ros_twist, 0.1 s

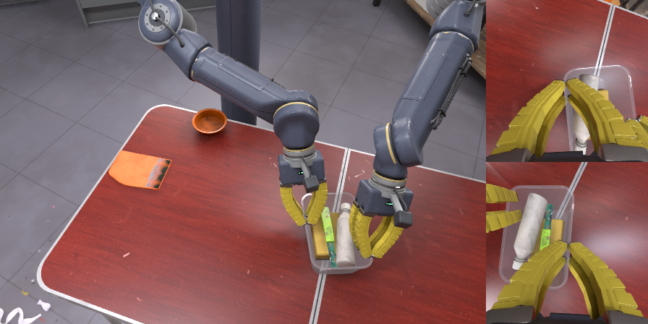R 716 168 59, 49 16 -86, 6 -99 -15, 0. L 789 290 61, 51 -11 -85, 5 -99 16, 0. Camera 1117 35 778, -61 -1 -79, -2 100 0

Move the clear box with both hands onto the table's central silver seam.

right_twist: {linear: {x: 0.003, y: 0.004, z: 0.004}, angular: {x: 0.00, y: 0.00, z: 0.00}}
right_gripper: {position: 0.016}
left_twist: {linear: {x: 0.003, y: -0.004, z: 0.002}, angular: {x: 0.00, y: 0.00, z: 0.00}}
left_gripper: {position: 0.016}
